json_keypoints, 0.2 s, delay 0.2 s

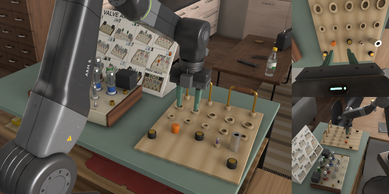R 429 343 126, 0 0 -100, 86 -52 0, 44. Base. Camera 233 -451 610, 7 87 -49, 100 -8 1
{"arm": {"points": [429.5, 343.1, 246.4, 401.9, 359.7, 126.6, 456.2, 326.7, 126.3]}, "base": [0.0, 0.0, 0.000]}

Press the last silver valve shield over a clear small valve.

{"arm": {"points": [511.3, 292.5, 231.6, 484.4, 308.7, 111.5, 538.7, 275.7, 111.7]}, "base": [-0.1, 0.1, 0.000]}
